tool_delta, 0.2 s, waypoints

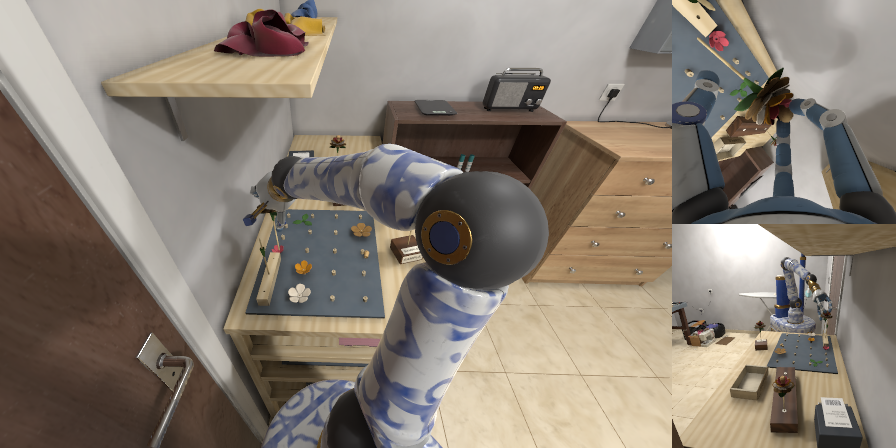R -172 405 584, -39 63 67, -29 -77 56, 61, tips 0 -83 146, 14 8 149, -14 7 148. Base. Camera 1505, 0 65 76, 100 0 0

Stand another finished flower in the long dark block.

R488506495501484511485t500500500i496499499m504500499 B500500500
